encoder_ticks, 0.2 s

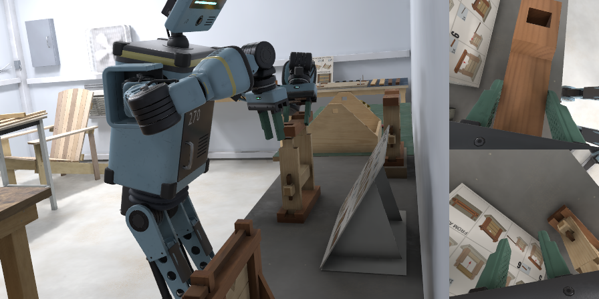R joints 100 62 -70 119 -86 98 3, 414 -279 297, 12 8 -99, -82 58 -6, 36. L joints 78 24 -52 111 84 -88 -16, 414 3 279, -1 -57 -82, -100 4 -2, 53. Torso joints 493. Base. Camera 739 -1560 561, -33 92 -22, 94 32 -9
3188,2749,1255,3405,1064,3165,2079,36,2932,2327,1457,3308,3005,1045,1866,53,493,0,0,2048

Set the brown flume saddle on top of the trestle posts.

3188,2748,1255,3405,1064,3165,2079,36,2920,2328,1450,3317,2995,1054,1867,41,493,0,0,2048
